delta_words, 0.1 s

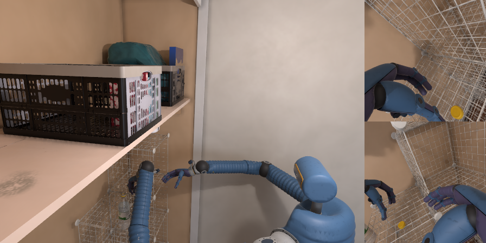R -63 743 1303, -67 48 -56, -60 8 79, 116, tips 15 -27 139, 23 111 142, 6 111 142, -11 112 137. L -261 789 1246, 0 100 0, 81 0 -59, 60, tips 15 -4 143, 24 -79 142, 6 -79 142, -9 -31 71. Camera 1979, 1 25 97, 100 -2 0

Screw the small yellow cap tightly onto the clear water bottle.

R right 0 L down 8 close 5t500496500i500504500m500504500r500500500
